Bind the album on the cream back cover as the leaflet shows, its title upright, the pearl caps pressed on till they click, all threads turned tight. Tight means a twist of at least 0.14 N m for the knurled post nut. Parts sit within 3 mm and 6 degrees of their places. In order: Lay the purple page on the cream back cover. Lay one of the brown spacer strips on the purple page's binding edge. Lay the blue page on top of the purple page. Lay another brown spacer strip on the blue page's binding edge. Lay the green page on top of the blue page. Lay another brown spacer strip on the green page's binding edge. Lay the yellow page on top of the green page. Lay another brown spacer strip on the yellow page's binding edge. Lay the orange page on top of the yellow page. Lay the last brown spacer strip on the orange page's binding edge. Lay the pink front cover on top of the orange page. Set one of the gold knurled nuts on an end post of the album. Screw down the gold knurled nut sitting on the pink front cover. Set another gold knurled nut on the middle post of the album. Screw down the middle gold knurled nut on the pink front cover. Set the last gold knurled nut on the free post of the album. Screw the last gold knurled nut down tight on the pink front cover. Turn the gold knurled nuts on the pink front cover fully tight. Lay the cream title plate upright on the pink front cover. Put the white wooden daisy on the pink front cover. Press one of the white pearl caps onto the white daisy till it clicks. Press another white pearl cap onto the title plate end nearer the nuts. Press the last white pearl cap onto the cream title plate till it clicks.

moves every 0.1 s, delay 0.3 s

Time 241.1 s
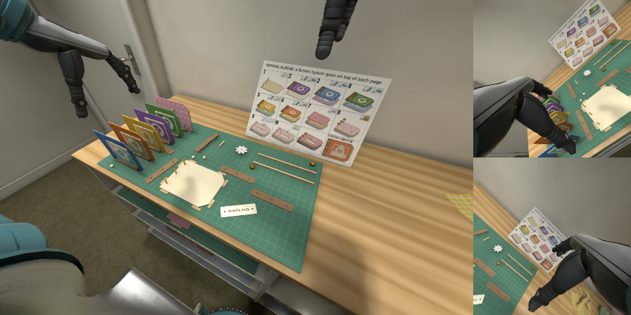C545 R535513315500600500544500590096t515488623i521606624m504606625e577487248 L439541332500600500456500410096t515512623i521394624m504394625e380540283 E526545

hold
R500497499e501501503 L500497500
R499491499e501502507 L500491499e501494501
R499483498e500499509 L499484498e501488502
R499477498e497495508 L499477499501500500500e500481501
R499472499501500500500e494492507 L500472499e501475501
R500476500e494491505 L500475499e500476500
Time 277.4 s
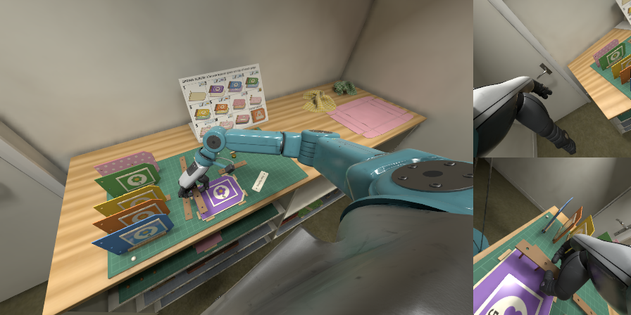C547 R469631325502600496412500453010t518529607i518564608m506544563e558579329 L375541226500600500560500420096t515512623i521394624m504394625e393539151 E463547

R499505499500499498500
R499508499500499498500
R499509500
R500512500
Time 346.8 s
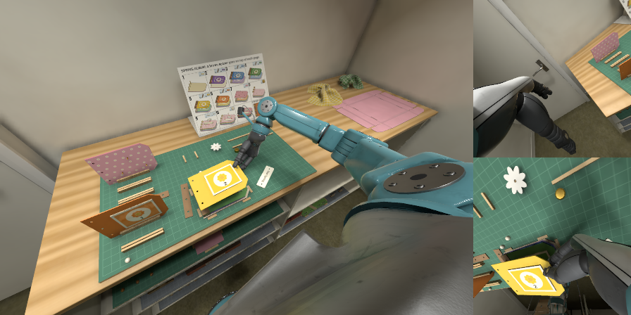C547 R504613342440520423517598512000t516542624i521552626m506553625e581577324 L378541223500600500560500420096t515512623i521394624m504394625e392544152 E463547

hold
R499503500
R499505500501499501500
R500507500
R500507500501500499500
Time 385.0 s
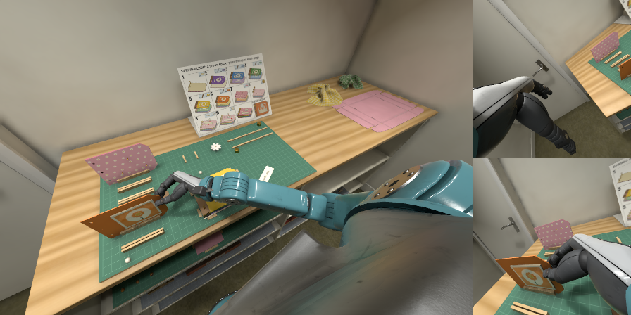C547 R451606307420542458452498588000t515539625i521554626m504554626e571606297 L378541223500600500560500420096t515512623i521394624m504394625e392544152 E463547

R544485525495500497500t504534482i494481490m502486493
R546486525495500497500t506533482i496480489
R546485525495500497500i498479489e550443518
R543487524494500496500e544437516
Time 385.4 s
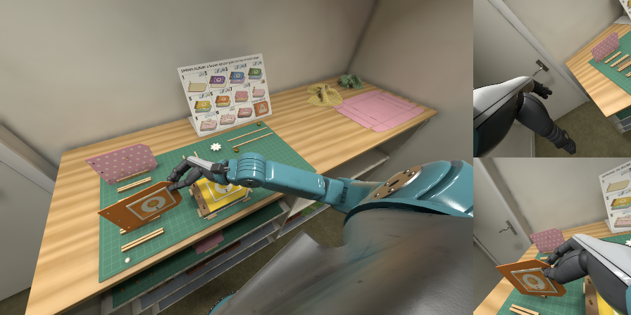C547 R461598312421543457453502588000t514541624i523551625m502552625e580599304 L378541223500600500560500420096t515512623i521394624m504394625e392544152 E463547

R537491521491500495500e534435514
R529496518488501493500
R521499516486501491500
R515502513484501490500
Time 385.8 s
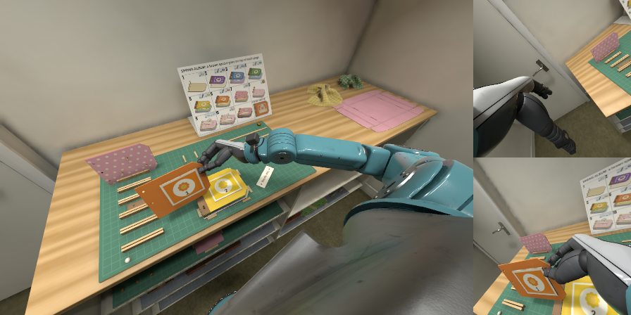C547 R482592324423543453453513588000t514541624i520552625m501551625e600576311 L378541223500600500560500420096t515512623i521394624m504394625e392544152 E463547

R512504510484501490500
R509505508484501490500
R507505507484501490500
R506506507484501490500
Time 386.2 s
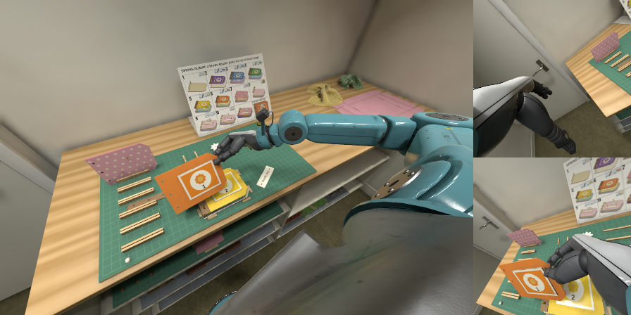C547 R491591329428542445458537583000t514541624i520552625m501551625e606558315 L378541223500600500560500420096t515512623i521394624m504394625e392544152 E463547

R506507507484501490500
R507508506484501490500
R507508507484501490500t505533482i499478488m504487493
R506509507485501490500
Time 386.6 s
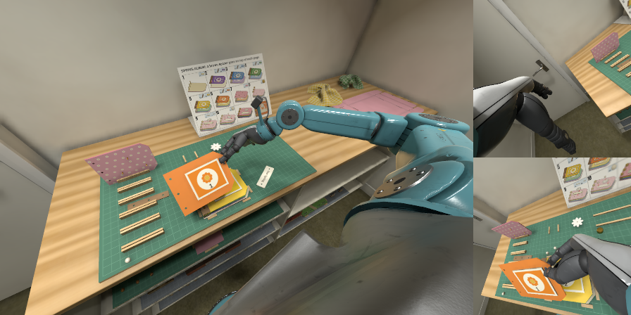C547 R494594332433538437467561572000t514541624i520552625m501551625e603560317 L378541223500600500560500420096t515512623i521394624m504394625e392544152 E463547

R506510507485501490500
R506511507484501490500
R506512506484501490500
R506512506485501490500
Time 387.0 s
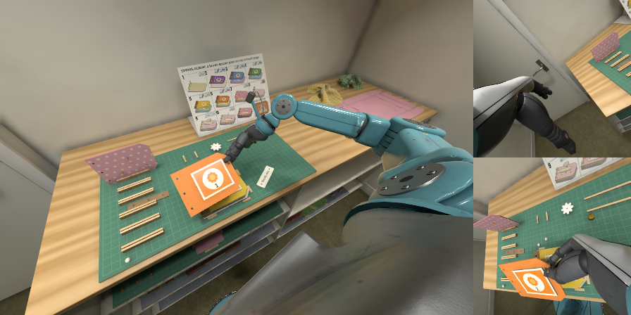C547 R497597335437532429478580556000t514541624i520552625m501551625e598565319 L378541223500600500560500420096t515512623i521394624m504394625e392544152 E463547

R506514506485501490500
R506515507484501490500
R506516507484501490500
R507516506485501490500
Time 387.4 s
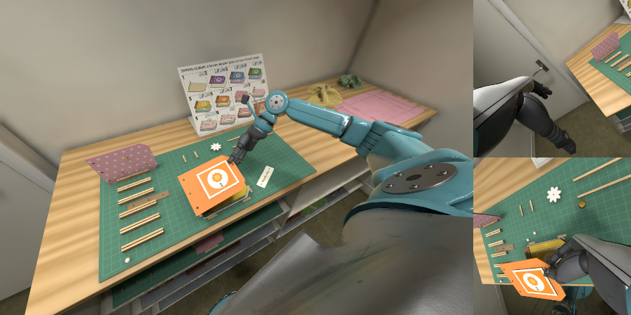C547 R500602338440524424492593536000t514541624i520552625m501551625e592569322 L378541223500600500560500420096t515512623i521394624m504394625e392544152 E463547

R506515505486500491500
R505511504489500493500
R502505502
hold
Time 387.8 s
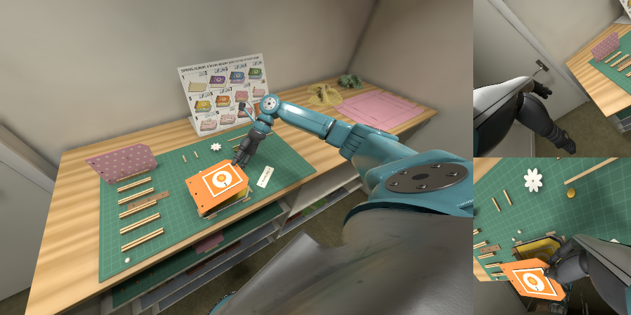C547 R503608340441514420506599513000t514541624i520552625m501551625e584573325 L378541223500600500560500420096t515512623i521394624m504394625e392544152 E463547

hold
Rt507532483i499477488m504486492
hold
hold
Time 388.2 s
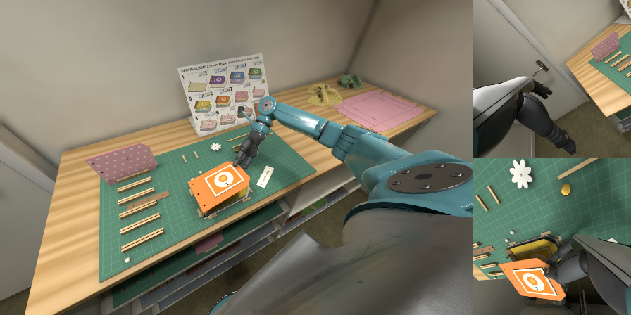C547 R504610341442511419510599506000t514541624i520552625m501551625e580574326 L378541223500600500560500420096t515512623i521394624m504394625e392544152 E463547

Rm502487492
hold
hold
hold
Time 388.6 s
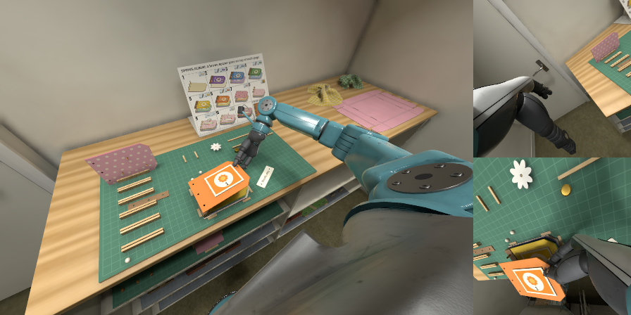C547 R504610341442511419510599506000t515541624i520552625m503551625e580574326 L378541223500600500560500420096t515512623i521394624m504394625e392544152 E463547

hold
hold
R500503502503501501500
R500506504506502503500
R499508505507502504500
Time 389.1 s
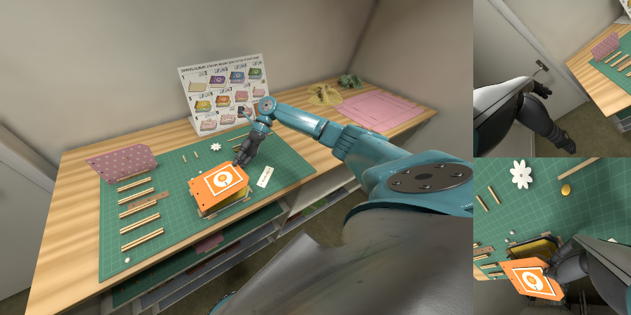C547 R504610341442511419510599506000t516541624i520552625m507551625e580574326 L378541223500600500560500420096t515512623i521394624m504394625e392544152 E463547

R499507505507501503500
R500504503504501502500
hold
hold
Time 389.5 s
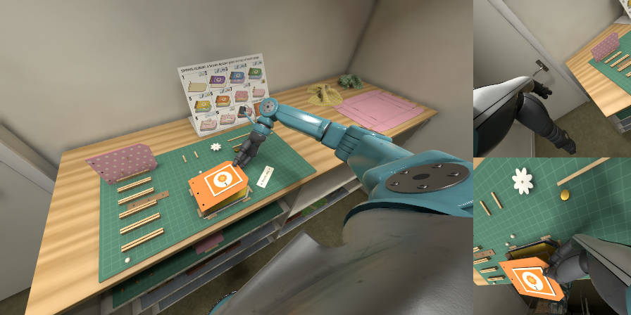C547 R503612342440514421507599513000t516541624i520552625m507550625e582574325 L378541223500600500560500420096t515512623i521394624m504394625e392544152 E463547

hold
hold
R499503500
R499506500501500501500
R499507500
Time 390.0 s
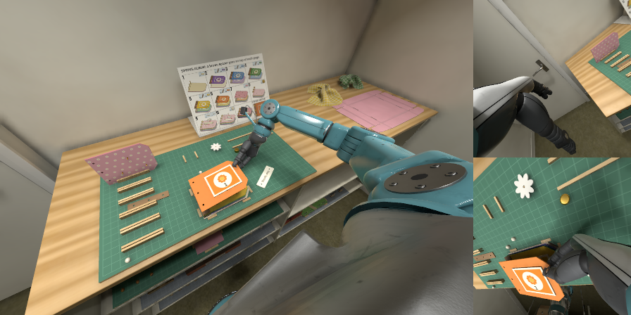C547 R503613343439516423506599516000t516541624i520552625m507550625e583574324 L378541223500600500560500420096t515512623i521394624m504394625e392544152 E463547

R500507500
R500509500501500499500
R500509500502500498500
R500506500507501495500
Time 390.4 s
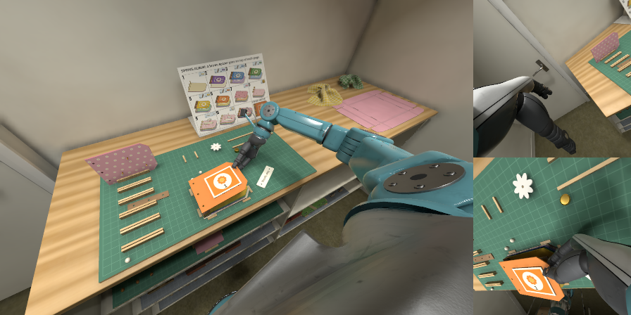C547 R503616343439516423505598517000t516541624i520552625m507550625e583575324 L378541223500600500560500420096t515512623i521394624m504394625e392544152 E463547

R500502499511501492500
R500501499513501491500
R500500499512501492500
R500500499507501495500
